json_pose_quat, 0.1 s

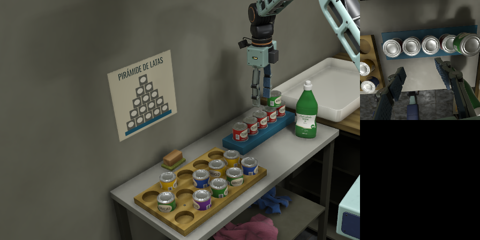R 525 -279 170, 1 0 -100, 5 -100 0, 66. Camera -126 871 795, 59 -66 -47, -78 -62 -9
{"arm": {"position": [0.525, -0.279, 0.170], "rotation": [0.000, 1.000, 0.027, 0.004], "gripper": 0.066}}

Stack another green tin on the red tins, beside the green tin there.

{"arm": {"position": [0.515, -0.218, 0.157], "rotation": [-0.001, 0.998, -0.058, 0.002]}}
